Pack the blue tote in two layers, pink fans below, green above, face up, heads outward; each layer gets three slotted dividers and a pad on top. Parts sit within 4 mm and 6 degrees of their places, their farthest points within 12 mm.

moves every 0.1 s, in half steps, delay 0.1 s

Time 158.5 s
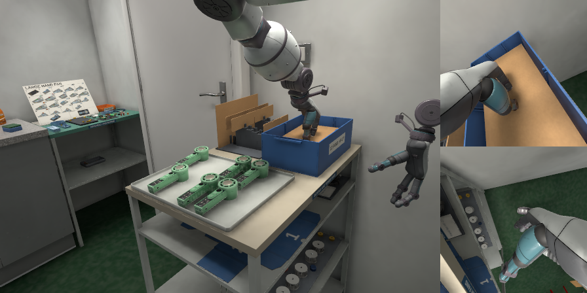C519 R623610452419557490558581491119t521486652i530630654m506630655e733574383 L577586504490599486441483421000t522456652i524428654m509444578e501465421

L500506498499500502500
L499510496497500505500
L499508496
L498504499499500502500
hold
hold
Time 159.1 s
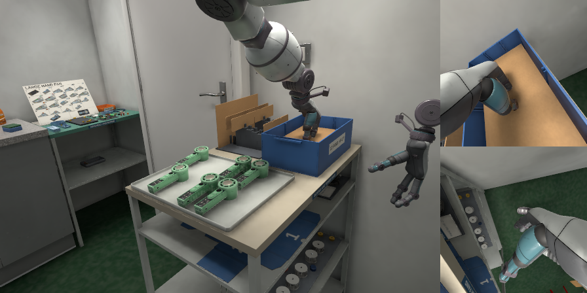C519 R623610452419557490558581491119t521486652i530630654m506630655e733574383 L577587504487598485441480422000t522456652i524428654m509444578e503465422

Lt502492498i501507498
Lt500497499i500503499
L497500497t500501500i500501500
Li500499500
Lt500501500
Lt500501500
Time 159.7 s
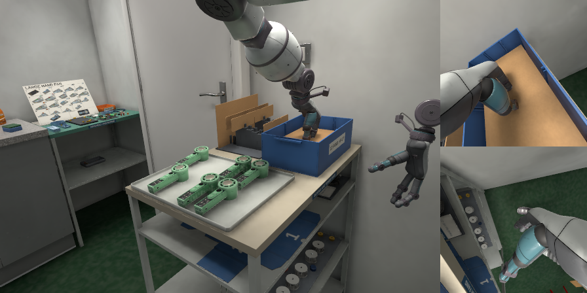C519 R623610452419557490558581491119t521486652i530630654m506630655e733574383 L577587504487598485441480422002t522458653i524425655m509444578e502465422

Lt500503500i500498500
Lt500506500i499494499m500502503
Lt500507501i499492500m500500505
Lt499510501i499491500m500499507
Lt498513502i498489501m500500506
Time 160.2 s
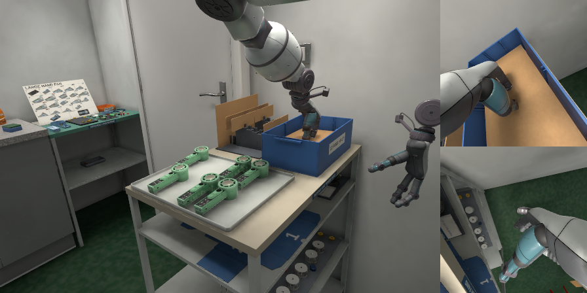C519 R623610452419557490558581491119t521486652i530630654m506630655e733574383 L576587503487598485441480422002t522457651i524424653m509445581e502465422

Lt498515503i498488502
Lt499518503i498487502m499500503
Lt499520503i498486502m499500503
Lt498522503i497485502m500500503
Lt498524503i497484502m500500503
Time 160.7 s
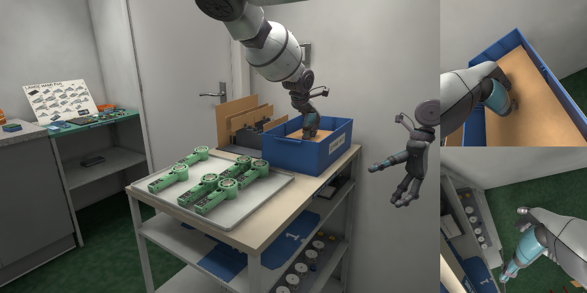C519 R623610452419557490558581491119t521486652i530630654m506630655e733574383 L576587503487598485441480422002t522457651i524423653m508445588e502465422

Lt498526503i497483502
Lt498528503i497482502m500500502
Lt498527503i497482502
Lt498526503m500501501
Lt498527503i497483501m500501501
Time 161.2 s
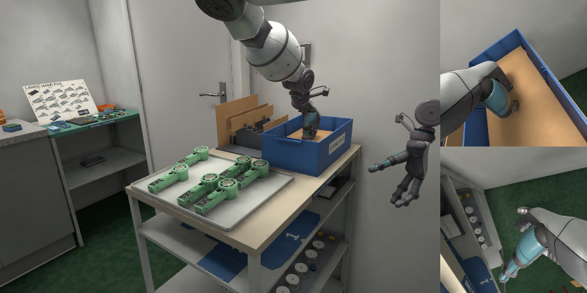C519 R623610452419557490558581491119t521486652i530630654m506630655e733574383 L577587504487598485441480422009t522461652i523420655m509445592e502465422

Lt498528503
Lt498532502i497480500
Lt499533501i497479500
Li497478500
L500500500t499535501i497477500
Li497476501
Lt499536502i497475501
Lt499537502i497474500
hold
Lt499538502i497473500
Lt499539502i496472501
Li496471501
Lt499540501i496470500
Li496470500
Lt499541502i496470500
